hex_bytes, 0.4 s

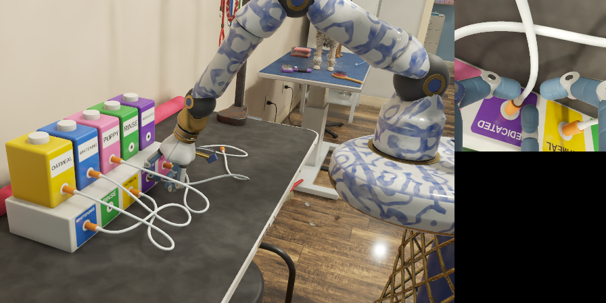R -130 541 1008, -35 93 12, -38 -2 -92, 22, tips 0 -19 133, 16 10 133, -17 9 133. Base. Camera 582, 3 40 92, 100 -7 0

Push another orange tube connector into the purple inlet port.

6C880246B8638568E1DAE800800800800800800800800800800800800
